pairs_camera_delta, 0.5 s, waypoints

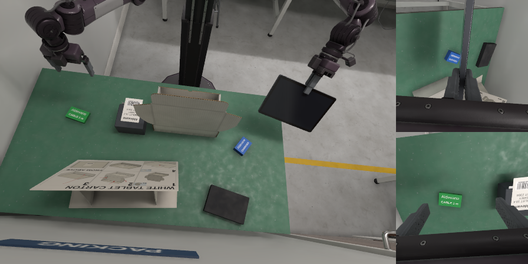R -459 -230 790, -11 37 92, 99 13 7, 110. L 412 -160 803, -36 80 49, -4 51 -86, 8. Base. Camera 931, 11 -36 -93

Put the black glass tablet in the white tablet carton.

R: position x=-2 y=+9 z=+1 rotation rx=+0.2 ry=+0.1 rz=+0.0 | L: position x=-2 y=+10 z=-2 rotation rx=-0.2 ry=-0.3 rz=+0.1 grip=-8 | base forward=-9 left=-2 turn_left=+1.0
